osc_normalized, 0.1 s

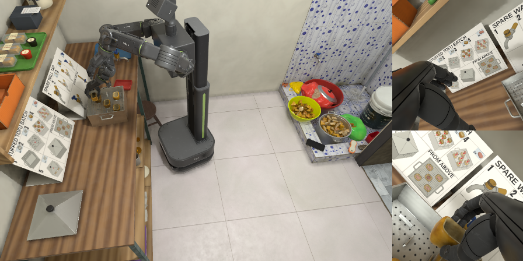R 580 -34 150, 20 -1 -98, 98 -8 20, 35, tips 13 14 105, 20 61 106, 5 61 105, -8 35 50, -18 34 46. L 488 142 436, 0 0 -100, -100 0 0, 81, tips 13 10 103, 18 -89 104, 3 -90 105, -11 -90 102, -24 -88 86. Base. Camera 476 1242 1266, -25 -55 -80, -91 42 0

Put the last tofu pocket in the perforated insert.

[0.010, 0.088, -0.014, -0.003, -0.003, -0.047, 0.49, 0.000, 0.000, 0.000, 0.000, 0.000, 0.000, 0.000, 0.000, 0.000, 0.000, 0.000, 0.000, 0.000, 0.000, 0.000, 0.000, 0.000, 0.000, 0.000, 0.000, 0.000, -1.00, 0.000, 0.000, 0.000, 0.000, 0.000, 0.000, 0.000, 0.000, 0.000, 0.000, 0.000, 0.000, 0.000, 0.000, 0.000, 0.000, 0.000, 0.000]
